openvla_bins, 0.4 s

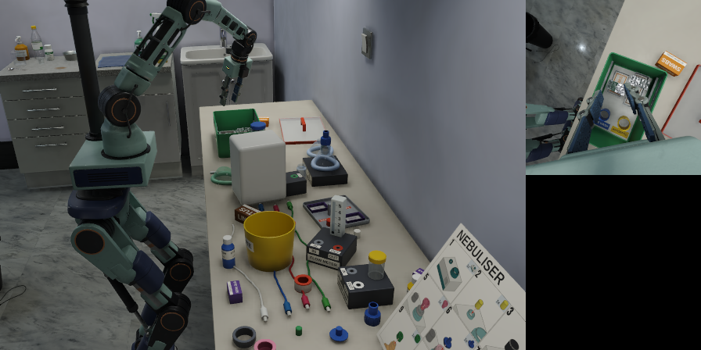R -133 -304 2044, -24 72 65, 71 -32 62, 49. Base. Camera 793, -2 -90 -43

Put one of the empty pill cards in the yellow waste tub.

124 136 137 113 91 90 87 128 128 128
